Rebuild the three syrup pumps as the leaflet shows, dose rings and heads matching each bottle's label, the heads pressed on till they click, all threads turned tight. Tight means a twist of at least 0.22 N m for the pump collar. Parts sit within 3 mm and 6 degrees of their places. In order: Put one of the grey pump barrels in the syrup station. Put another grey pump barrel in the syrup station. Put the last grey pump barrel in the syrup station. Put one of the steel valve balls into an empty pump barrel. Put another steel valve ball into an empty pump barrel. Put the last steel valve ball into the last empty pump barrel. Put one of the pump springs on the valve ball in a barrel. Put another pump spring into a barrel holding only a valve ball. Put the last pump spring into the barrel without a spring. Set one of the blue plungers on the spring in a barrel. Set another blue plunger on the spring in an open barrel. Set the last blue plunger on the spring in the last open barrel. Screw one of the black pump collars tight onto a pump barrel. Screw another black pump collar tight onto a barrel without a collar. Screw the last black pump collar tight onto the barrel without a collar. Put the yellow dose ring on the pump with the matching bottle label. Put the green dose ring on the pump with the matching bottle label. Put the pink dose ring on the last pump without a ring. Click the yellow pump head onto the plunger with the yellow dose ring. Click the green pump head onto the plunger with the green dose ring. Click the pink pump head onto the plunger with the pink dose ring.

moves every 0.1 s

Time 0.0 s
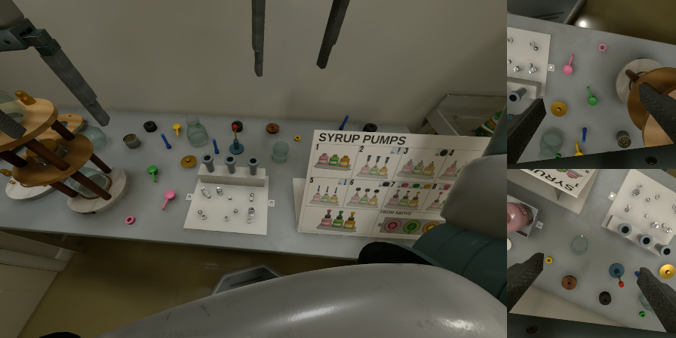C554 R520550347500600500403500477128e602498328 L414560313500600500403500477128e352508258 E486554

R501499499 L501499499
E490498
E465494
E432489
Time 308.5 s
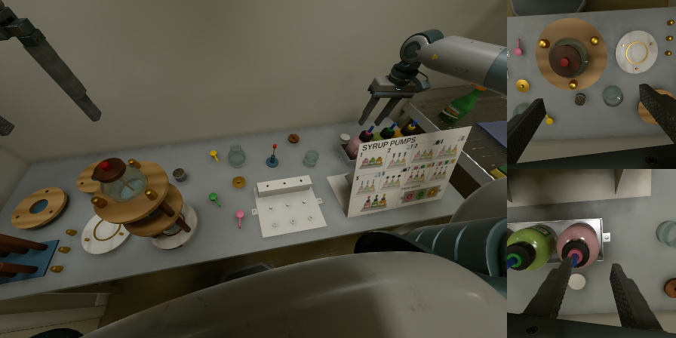C555 R613624386500600500400500507052e647549308 L412558311500600500403500475128e351507254 E485555

R434500499500522500500
R432505498499522500500
R432506498500522500500
R431506498500522501500e470494534
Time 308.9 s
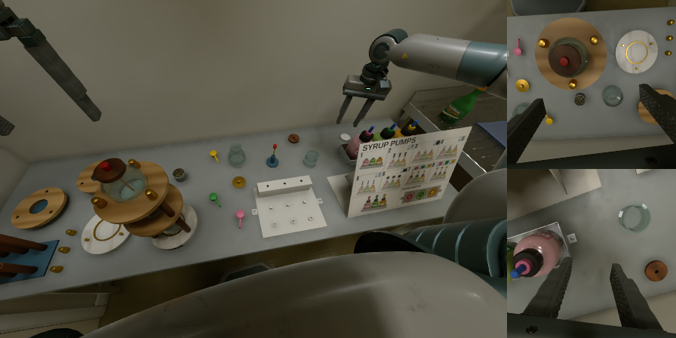C556 R590625386501600500405501532052e640548317 L412558311500600500403500475128e351507254 E485555

R432507498500523501500
R432507498500523501500
R432506498500523500500
R432506498500522500500
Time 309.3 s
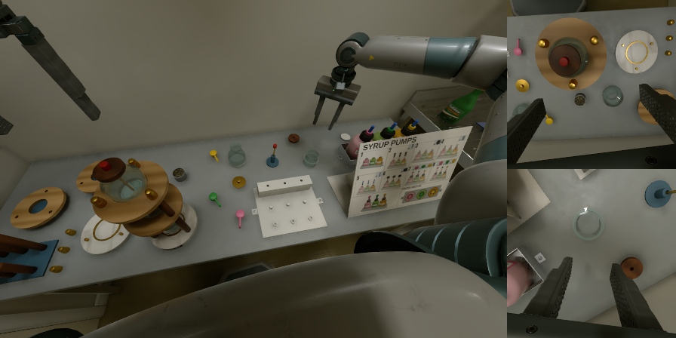C556 R570627386500600500415500553052e629545329 L412558311500600500403500475128e351507254 E485555

R432507498500522501500
R432507499500523501500e454500533
R432507499500523501500e449499533
R432506499500523500500e447499531
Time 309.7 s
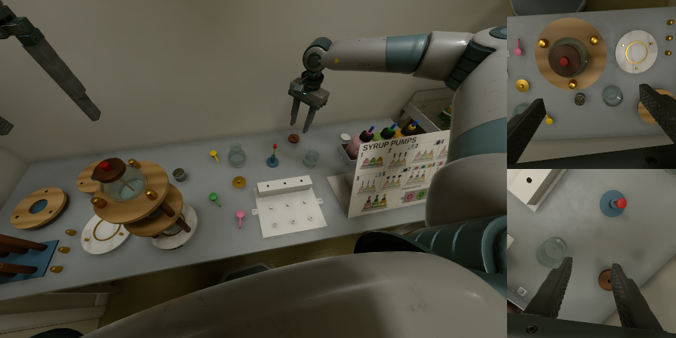C556 R544630386500600500435501576052e614546340 L412558311500600500403500475128e351507254 E485555

R432506498501522500500e446500528
R432506498501522501500
R432507498501522501500
R433507498500523501500
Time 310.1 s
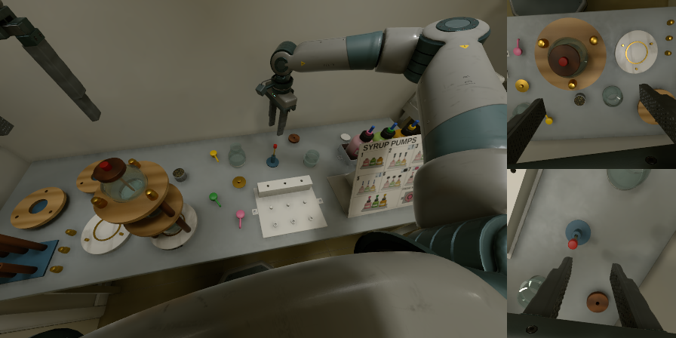C556 R524632386501600500454500589052e595546349 L412558311500600500403500475128e351507254 E485555

R433507499500523501500
R433507499500523500500
R433507499501522500500
R432507498501522500500e433505509
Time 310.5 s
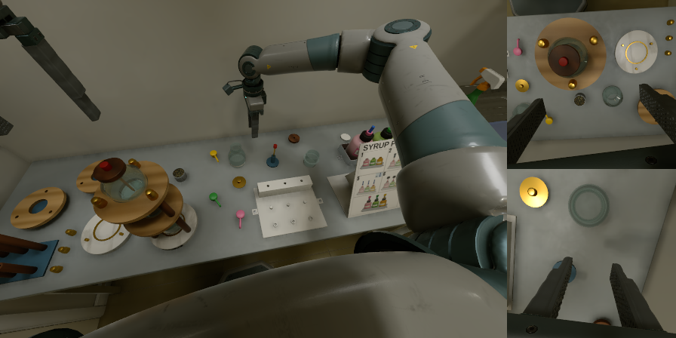C556 R498635386501600499483501599052e575548355 L412558311500600500403500475128e351507254 E485555

R433506499501522501500
R433507498501522501500
R434510498501522501500
R435515499501522501500
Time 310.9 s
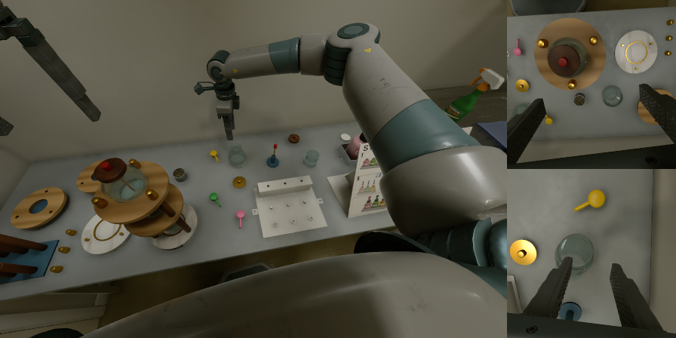C556 R475638386501600499509500600052e552551357 L412558311500600500403500475128e351507254 E485555

R441524499501522501500
R448534499501522501500
R463541499501520500500
R477543500501517500500
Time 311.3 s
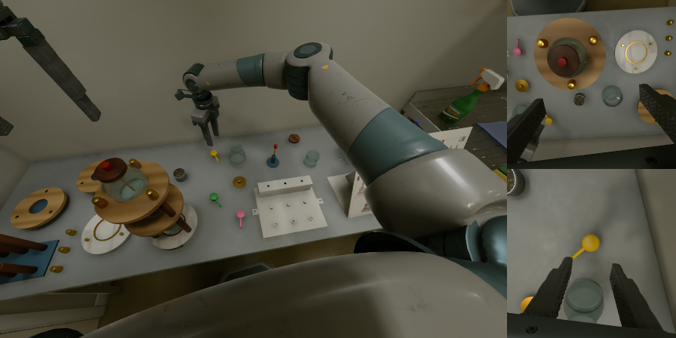C556 R456649386500600499535500594052e532559354 L413558311500600500403500475128e352507254 E485555

R490538500501512501500
R497531500501508501500
R501519499
hold
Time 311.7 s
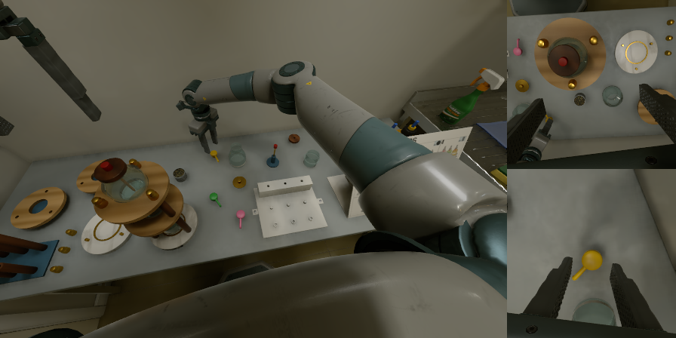C556 R453660386500600500545500589052e527567351 L413558311500600500403500475128e352507254 E485555

hold
hold
hold
hold
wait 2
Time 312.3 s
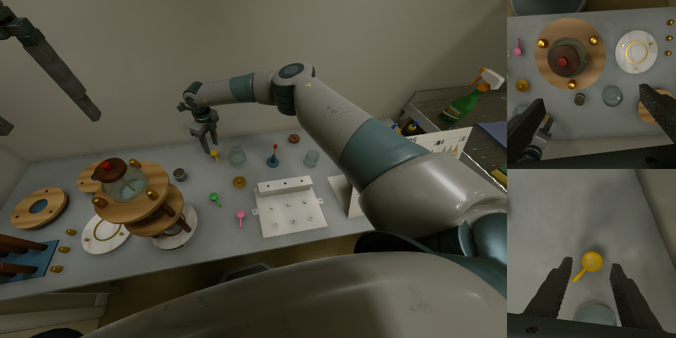C556 R453661386500600500546500589052e527567351 L413558311500600500403500475128e352507254 E485555

R503499500
R504499500
hold
hold
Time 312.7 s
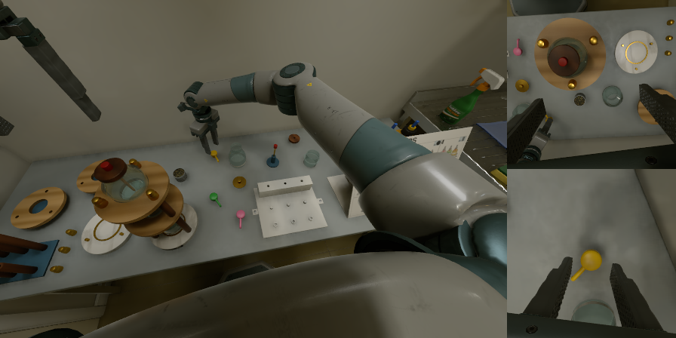C556 R454661387500600500545500589052e528567352 L413558311500600500403500475128e352507254 E485555

hold
R501500499
R501509499
R501519499
R501525499
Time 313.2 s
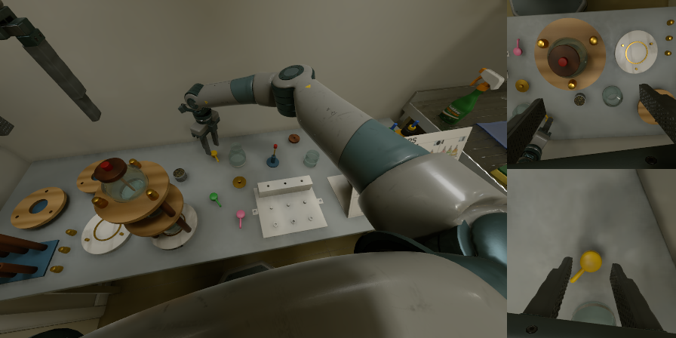C556 R454664387500600500546500589052e527569351 L413558311500600500403500475128e352507254 E485555

R501524499
R501519499
R501514498
R502509499
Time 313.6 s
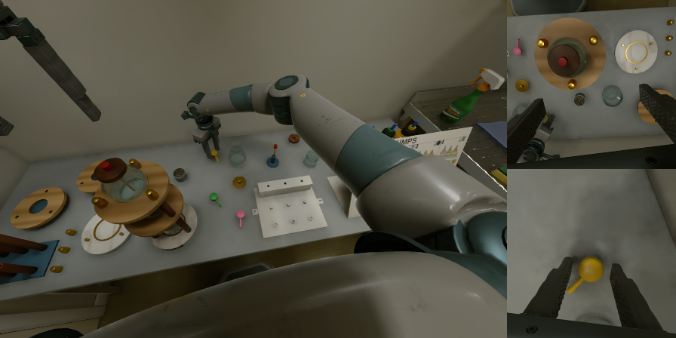C556 R454671387500600500546500589052e525574350 L413558311500600500403500475128e352507254 E485555

hold
hold
R501499499
R501499499500500500471
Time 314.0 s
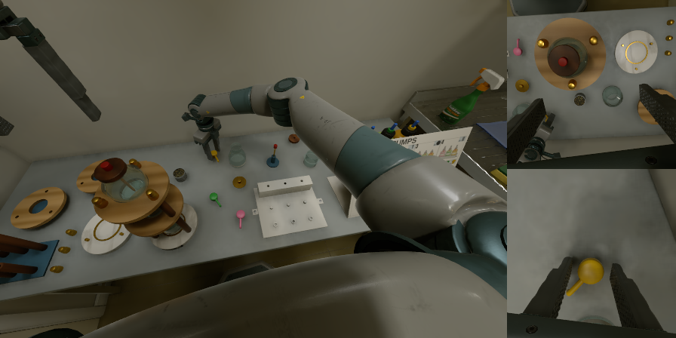C556 R454673387500600500546500589052e525575350 L413558311500600500403500475128e352507254 E485555

hold
hold
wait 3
R502483499
R503466499500501500500
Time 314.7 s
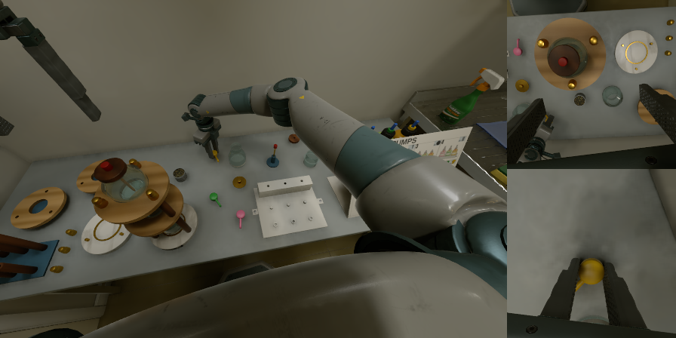C556 R454672387500600500545500589032e525574350 L413558311500600500403500475128e352507254 E485555

R508448499
R515440498500502500500
R527438499500503500500e534457512
R538442500499503500500
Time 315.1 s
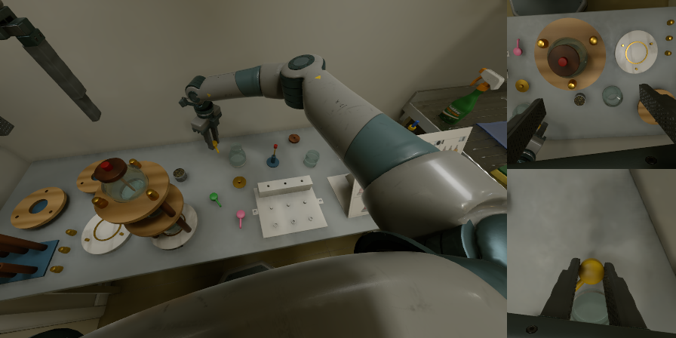C556 R458654387500600501547499588032e534562354 L413558311500600500403500475128e352507254 E485555

R550452500499503500500
R558461500499503500500
R564469500499503500500
R567473501499503500500
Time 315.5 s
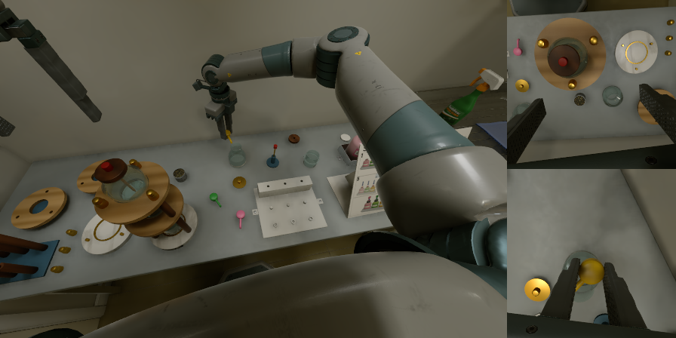C556 R476639387500600501550499586032e554551357 L413559311500600500403500475128e351507254 E485555

R568477501499503500500
R569479500499503499500
R569481500499503499500e558485491
R570482500499503499500
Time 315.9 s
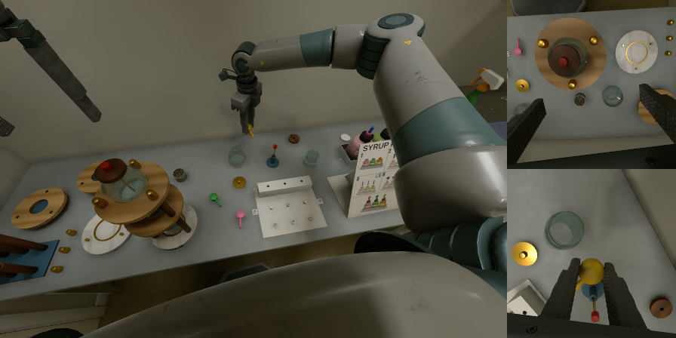C556 R496633387500600501553500585032e576545355 L412559311500600500403500475128e351507254 E485555

R570484501500503500500
R570486501500503500500
R570489501500503500500
R570491500499504499500
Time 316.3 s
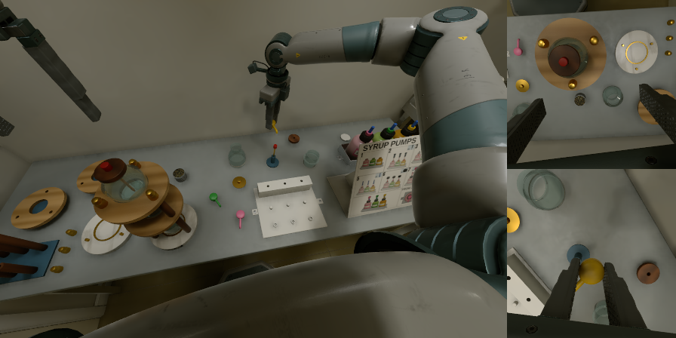C556 R522627388499600501556500583032e597542348 L412558311500600500403500475128e351507254 E485555

R571492500
R570492501500503499500e549499474
R570493501500503500500e547499472
R570493500500503500500e544499471
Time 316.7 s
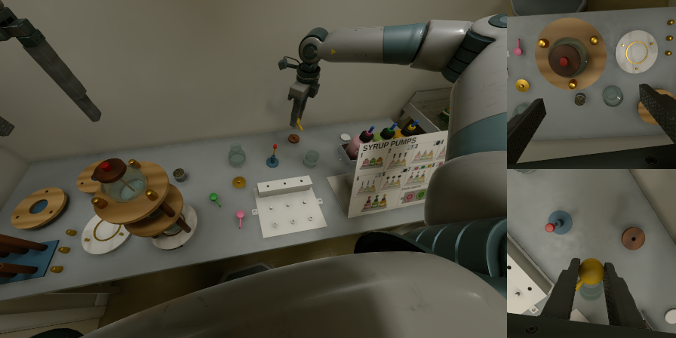C556 R546625388500600500559500580032e614542339 L412558311500600500403500475128e351507254 E485555

R571493500500503500500
R570492500500503499500
R570493501500503499500
R570493501500503499500
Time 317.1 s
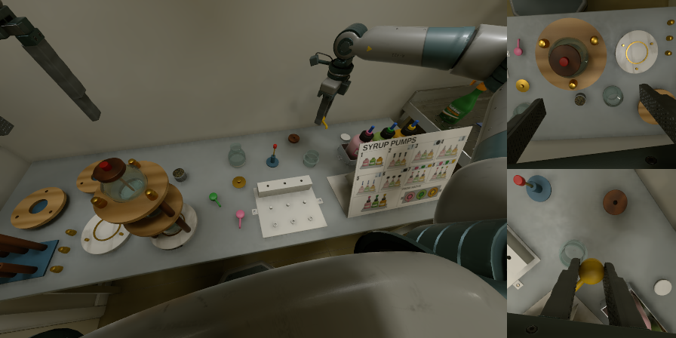C556 R570622389500600500562500578032e629543328 L412558311500600500403500475128e351507254 E485555

R570493501500503500500
R570493500500503500500e527505472
R570493500500503499500e524504473
R570493500500503499500e521504475
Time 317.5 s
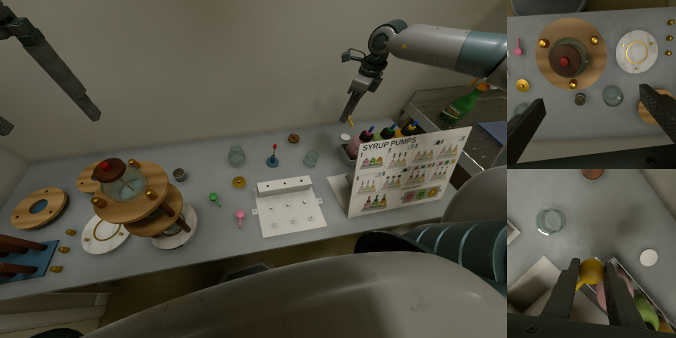C556 R594620389499600500565501576032e639545317 L412558311500600500403500475128e351507254 E485555

R570493500500503499500e518503477
R569493501500503499500
R569493501500503499500
R569493500500503499500
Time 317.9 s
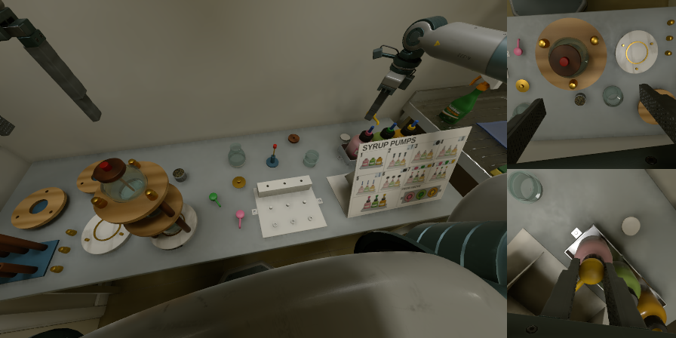C556 R618619390499600500568501574032e645546309 L412558311500600500403500475128e351507254 E485555

R570492500501503499500
R570492500501503499500
R570492500500503499500
R569493500500503499500
